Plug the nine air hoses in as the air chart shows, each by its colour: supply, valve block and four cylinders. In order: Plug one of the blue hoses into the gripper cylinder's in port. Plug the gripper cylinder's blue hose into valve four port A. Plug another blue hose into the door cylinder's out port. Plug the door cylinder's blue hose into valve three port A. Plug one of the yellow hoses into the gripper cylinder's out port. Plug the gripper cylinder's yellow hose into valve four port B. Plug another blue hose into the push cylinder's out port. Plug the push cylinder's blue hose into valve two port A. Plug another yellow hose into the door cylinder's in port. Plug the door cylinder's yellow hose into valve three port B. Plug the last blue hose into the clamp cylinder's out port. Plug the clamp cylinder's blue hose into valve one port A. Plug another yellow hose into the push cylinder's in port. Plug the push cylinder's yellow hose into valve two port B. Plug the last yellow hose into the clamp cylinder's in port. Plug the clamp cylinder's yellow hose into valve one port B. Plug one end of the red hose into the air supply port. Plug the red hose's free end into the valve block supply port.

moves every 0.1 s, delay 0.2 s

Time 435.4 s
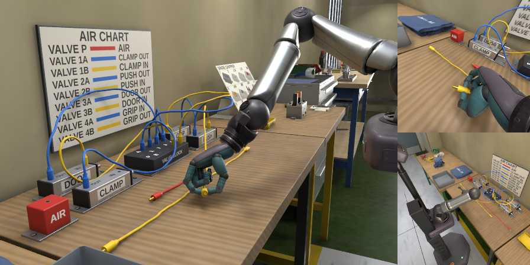C514 R504585441494589455401499511002t517534606i519558608m506544564r490541557l478541552e577484518

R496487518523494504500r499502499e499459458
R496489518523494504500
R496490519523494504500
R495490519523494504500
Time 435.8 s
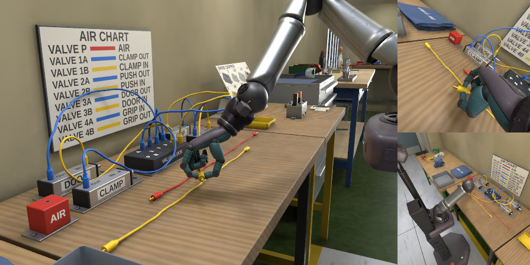C514 R501578450492598480400493502003t518534606i520558608m506545562r490542556l478542551e578464501

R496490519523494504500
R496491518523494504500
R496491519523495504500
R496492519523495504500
